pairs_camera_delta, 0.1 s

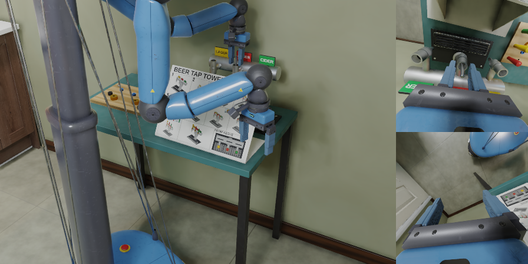R 180 36 1405, 2 86 50, -64 -37 67, 94. L 157 -292 1868, 0 87 50, -87 -24 43, 32. Base. Camera 969, -1 -86 -50

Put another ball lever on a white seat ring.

R: position x=+0 y=+0 z=+0 | L: position x=-1 y=-8 z=-4 | base forward=+0 left=+0 turn_left=+0.0
